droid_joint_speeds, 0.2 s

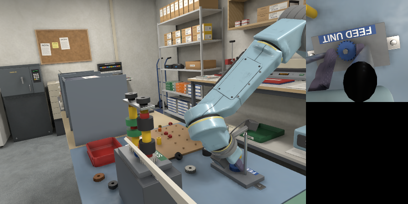R joints -6 59 -17 77 -22 100 -43, 560 -36 33, -62 -1 -79, 0 100 -1, 35. Torso joints 534. Camera 981 324 344, -42 -88 -22, -89 45 -8

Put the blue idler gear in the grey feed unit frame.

[-0.01, -0.02, -0.01, 0.03, 0.02, -0.05, 0.03, 0.37, 0.000]
